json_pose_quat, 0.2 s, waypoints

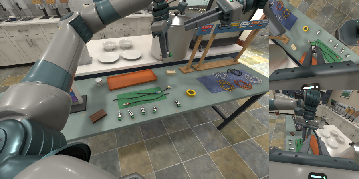R 722 113 1245, -23 87 -44, 94 31 13, 31. L 665 169 1117, 15 -25 -96, -99 -4 -15, 17. Camera 128 42 1385, 62 36 -70, 50 -87 0
{"right": {"position": [0.722, 0.113, 1.245], "rotation": [0.395, -0.469, -0.706, -0.354], "gripper": 0.031}, "left": {"position": [0.665, 0.169, 1.117], "rotation": [0.035, 0.708, -0.691, 0.142], "gripper": 0.017}}

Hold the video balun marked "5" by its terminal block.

{"right": {"position": [0.722, 0.114, 1.244]}, "left": {"position": [0.691, 0.188, 1.177], "rotation": [0.064, 0.757, -0.621, 0.194], "gripper": 0.000}}
